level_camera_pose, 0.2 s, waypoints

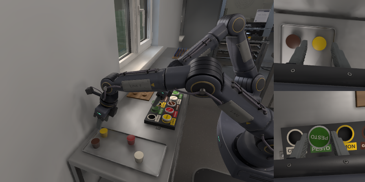R 93 479 726, -39 91 15, 37 0 93, 46. L -168 468 551, -32 94 12, 37 0 93, 48. Base. Camera 556, -1 49 87, 100 3 0
R523620432461591515537500593046 L458617388468594512537500593048 B500500500

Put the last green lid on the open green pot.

R523620432461591515537500593044
